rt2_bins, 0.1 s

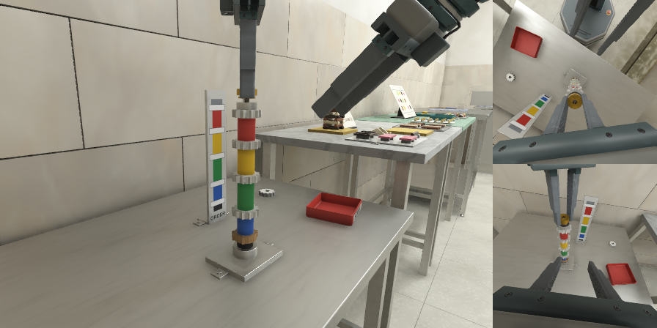R 505 105 299, 70 -12 -71, -18 -98 0, 66. L 649 131 323, 0 0 -100, -52 85 0, 33. Base. Camera 385 588 318, 49 -84 -23, -86 -50 1

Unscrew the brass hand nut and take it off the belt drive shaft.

0 128 128 128 128 128 128 124 128 128 128 128 128 169 210 128 128 128
